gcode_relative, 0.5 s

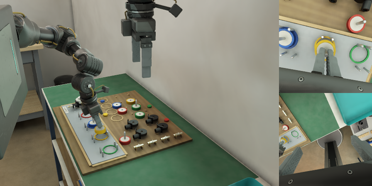R 456 -30 1308, 0 0 -100, 0 -100 0, 110. L 352 374 909, 23 6 -97, 25 -97 0, 6. Base. Camera 317 -689 1539, 18 89 -42, 98 -21 -1

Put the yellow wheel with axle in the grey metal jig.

T2 G91 G1 X1.9 Y0.5 Z-16.1 A-1.2 B3.4 C-0.5 S0.3
